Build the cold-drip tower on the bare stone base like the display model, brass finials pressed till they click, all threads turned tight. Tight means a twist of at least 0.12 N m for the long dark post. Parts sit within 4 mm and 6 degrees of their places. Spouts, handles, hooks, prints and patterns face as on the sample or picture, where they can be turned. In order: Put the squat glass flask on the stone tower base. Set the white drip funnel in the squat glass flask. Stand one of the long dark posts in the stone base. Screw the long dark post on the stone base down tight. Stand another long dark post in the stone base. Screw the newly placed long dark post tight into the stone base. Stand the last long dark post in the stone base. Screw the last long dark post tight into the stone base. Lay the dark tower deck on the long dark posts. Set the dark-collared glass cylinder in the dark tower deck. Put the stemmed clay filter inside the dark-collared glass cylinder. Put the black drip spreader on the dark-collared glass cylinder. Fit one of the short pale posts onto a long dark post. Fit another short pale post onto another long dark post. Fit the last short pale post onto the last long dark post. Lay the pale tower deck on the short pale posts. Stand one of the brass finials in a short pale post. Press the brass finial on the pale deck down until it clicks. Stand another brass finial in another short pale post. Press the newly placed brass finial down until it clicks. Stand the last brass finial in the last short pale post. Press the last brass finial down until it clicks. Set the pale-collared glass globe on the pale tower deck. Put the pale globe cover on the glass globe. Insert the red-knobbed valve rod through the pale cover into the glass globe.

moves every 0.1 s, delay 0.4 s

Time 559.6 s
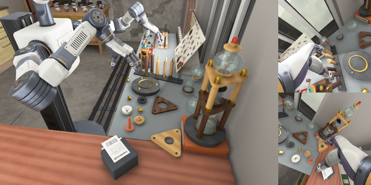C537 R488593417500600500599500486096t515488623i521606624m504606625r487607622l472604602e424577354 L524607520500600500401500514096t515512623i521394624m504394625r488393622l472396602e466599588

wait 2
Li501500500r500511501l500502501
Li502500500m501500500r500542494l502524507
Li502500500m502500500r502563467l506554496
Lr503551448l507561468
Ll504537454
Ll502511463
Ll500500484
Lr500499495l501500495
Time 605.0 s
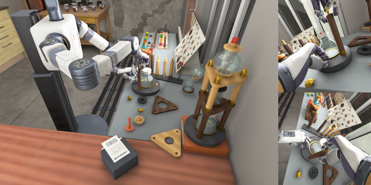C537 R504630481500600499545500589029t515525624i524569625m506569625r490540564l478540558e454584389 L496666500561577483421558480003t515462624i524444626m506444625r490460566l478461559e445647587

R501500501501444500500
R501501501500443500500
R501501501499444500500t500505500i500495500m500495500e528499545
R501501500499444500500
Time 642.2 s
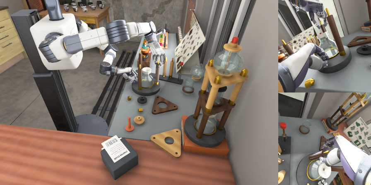C537 R534630495500600500566500425029t514524624i524568625m506568625r490542558l478541552e478563443 L496666499561577483421558480003t515461624i524444626m506444625r490460566l478461560e445646587

R501500499501446500500r500500502e486507457
R501501499501450501500
R501501499501454500500r500499502l501500502e491509475
R502501499501457500500
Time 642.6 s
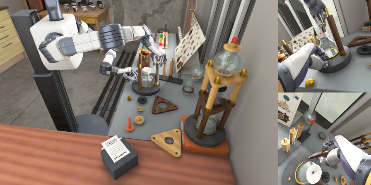C537 R534630495500600499600500492030t514524624i524569625m507569625r490541563l478540556e474563423 L496666500561577483421558480003t515461624i524444626m506444625r490460566l478461560e445646587

R502500499501458500500
R502501500501458501500l500499501
R502501500501457500500e507544499
R502501500500456500500e511554509
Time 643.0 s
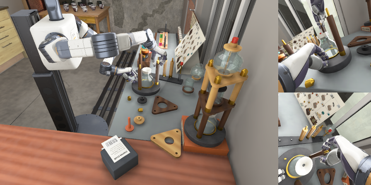C537 R534630495500600499583500555030t514524624i524569625m507569625r490540566l479540559e470567412 L496666500561577483421558480003t515462624i524444626m506444625r490460566l478461560e445646587

R501501498500451500500
R501501499500447500500
R501500501500444499500
R501501502500444500500t501505500i500496500m500496500
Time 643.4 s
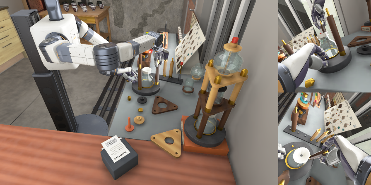C537 R534630495500600500539500592030t514524624i524569625m507569625r490540566l479539560e472583412 L496666500561577483421558480003t515461624i524444626m506444625r490460566l478461560e445647587

R501501501500446500500
R501501500500449500500t500505500i500496500m500496500
R501500500499462499500t500504500i500496500m500496500 Lt497520503
R500499500499481500500t500504500i500496500m500501500 Lt497520502
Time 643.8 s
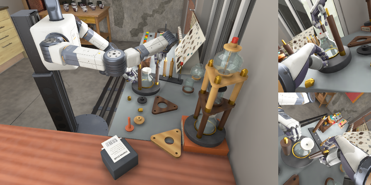C537 R534630495499600500458499591025t515527624i524567625m507567625r490540566l479539560e479590429 L496666500561577483421558480003t515461624i524444626m506444625r490460566l478461560e445647586

R501499499t500499500i500496500m500501500
R501500499499499499500t500506498i499499499m500498499l500500499
Rt501512496i499497498m499494498r500500497l501500498
Rt501510497i499497499l501500497
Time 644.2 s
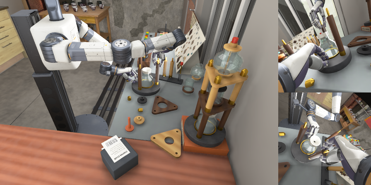C537 R534630495499600501424499565021t515528625i524564625m507564625r490540566l479539560e482588450 L496666500561577483421558480003t516462624i524444626m506444625r490460566l478461560e445647586

R501500500499505500500t501511497i499495499m499494498r500500497 Lt497518504
R501500500499521500500r500500497l501500497e498502466
R501500500500537500500t500512497i499494498
R500500499500548500500t500513496i499493498r500500497l501500498
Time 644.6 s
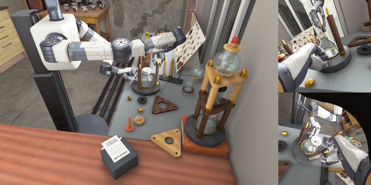C537 R534630495500600500424500565019t515530624i524564625m506564625r490540564l479539558e482588451 L496666500561577483421558480004t515462623i524444626m506444625r490460566l478461560e445647587

R500500499501554500500t500515496m500494498r500500497l500500498
R500500500501555500500t501516495i499492498m500493498l500500498e481500441 Lt497518503
R501500500501555499500r499501497l500501498
R501500500500552499500
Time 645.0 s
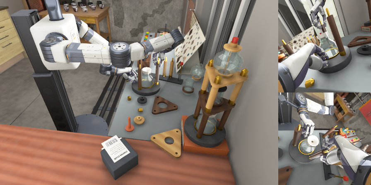C537 R534630495500600499458501591018t515531624i524564625m506563625r491540561l480539555e480590433 L496666500561577483421558480003t515462624i524444626m506444625r490460566l478461560e445646587

R501500501501548500500l500501499e487480475
R501500501501546500500
R501500501500544500500e496481495
R501500501500545500500r500501499l500501499
